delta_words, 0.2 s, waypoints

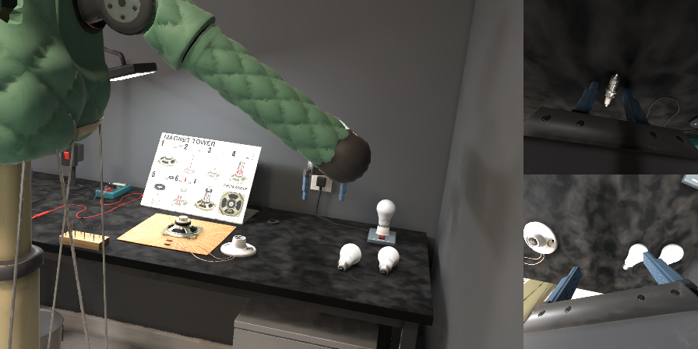R 233 458 1688, 0 100 0, 97 0 25, 110. L -942 644 2092, 24 94 -25, 72 0 69, 45. Base. Camera 659, 2 23 97, 100 -8 0

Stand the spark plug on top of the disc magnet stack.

R right 0 L down 1 tipaway 0 close 40 B500500500
